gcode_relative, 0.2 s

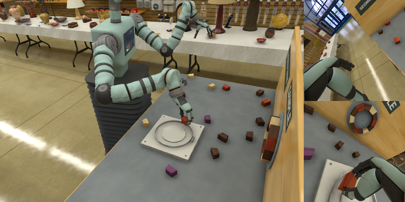R 481 -444 73, 1 1 -100, 67 -74 0, 30, tips 12 17 104, 18 61 105, 4 58 105. L 519 209 238, 0 0 -100, -100 0 0, 81, tips 13 10 103, 18 -89 104, 3 -90 105. Base. Camera 551 -1176 676, -24 79 -56, 97 24 -8

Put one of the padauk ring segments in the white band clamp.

T1 G91 G1 X0.3 Y0.1 Z-11.8 A0.0 B0.0 C0.0 S15.1
